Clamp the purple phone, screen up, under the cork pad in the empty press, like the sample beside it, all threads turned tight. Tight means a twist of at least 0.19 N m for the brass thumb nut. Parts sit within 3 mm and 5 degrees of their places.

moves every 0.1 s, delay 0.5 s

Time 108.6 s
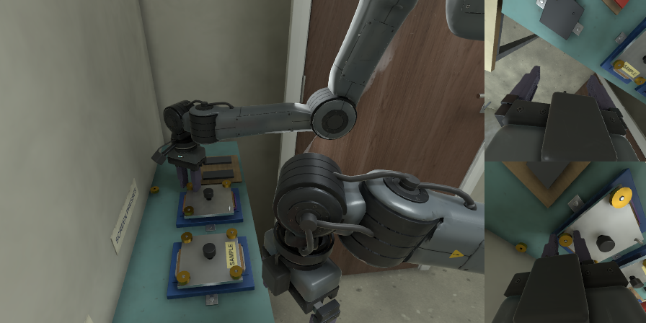C532 R465618406500600500597500477032e553556393 L520598305500600500453500588094e608555288

R500500500500446500500
R500500499500446500500
R500500500500447500500e493497505
R500500500499446500500
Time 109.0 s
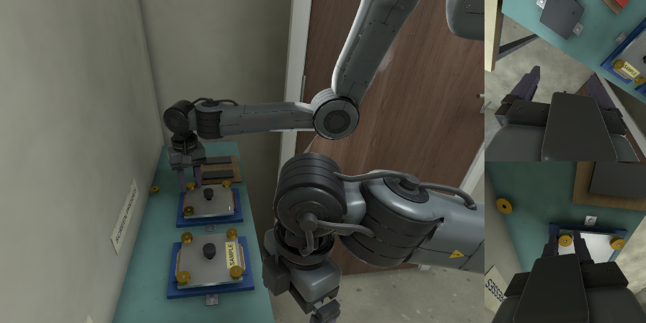C532 R465618406500600500582500557032e554556394 L520598305500600500453500588094e608555288

R499499500499446500500
R500500500500446500500
R500500500500446500500
R500500500500446499500
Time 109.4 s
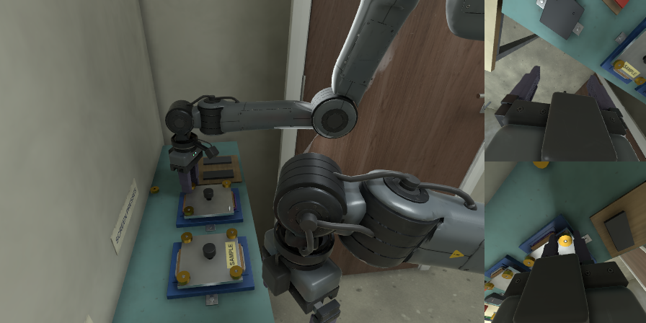C532 R465618406500600501513499599032e553556396 L520598305500600500453500588094e608555288

R499499500500447500500
R500500500500447500500
R501501500500450499500e490495511
R500500500499469499500
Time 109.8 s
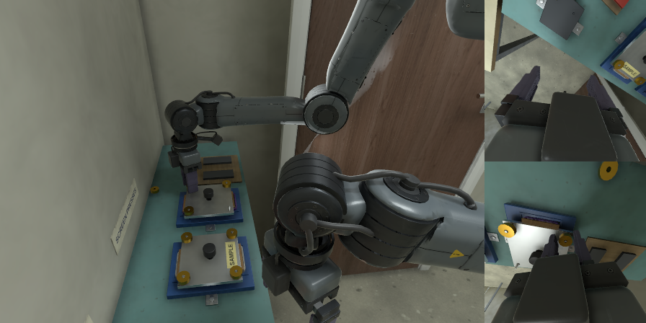C532 R465618406500600500435500576032e549554399 L520598305500600500453500588094e608555288

R500499499499490500500
R500500500
R501501500500500500467
R500500500
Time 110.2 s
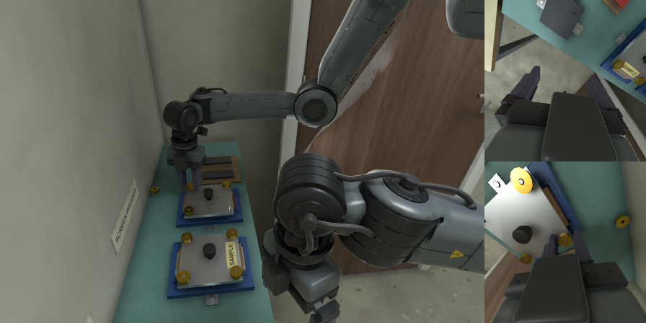C532 R465618407500600501400500504032e544552404 L520598305500600500453500588094e608555288

hold
R500500500500501500500
hold
hold
